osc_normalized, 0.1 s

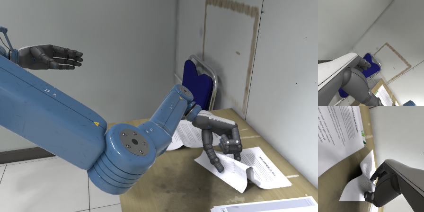R 698 -651 774, -42 -57 -71, 80 -59 1, 19, tips 21 38 177, 21 96 178, 9 61 102, -14 58 92, -30 56 83. L 623 49 1024, 31 -93 -19, -94 -32 6, 136, tips 21 15 175, 30 -148 177, 6 -149 178, -18 -150 173, -40 -147 146. Camera -53 -932 1380, 71 54 -45, 60 -80 0

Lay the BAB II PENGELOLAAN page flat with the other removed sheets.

[0.001, 0.001, 0.040, 0.037, -0.034, 0.001, 0.73, 0.000, 0.000, 0.000, 0.002, -0.009, 0.002, 0.004, 0.001, 0.008, 0.000, 0.000, 0.000, 0.000, 0.000, 0.000, 0.000, 0.000, 0.000, 0.000, 0.000, 0.000, -1.00, 0.000, 0.000, 0.000, 0.000, 0.000, 0.000, 0.000, 0.000, 0.000, 0.000, 0.000, 0.000, 0.000, 0.000, 0.000]
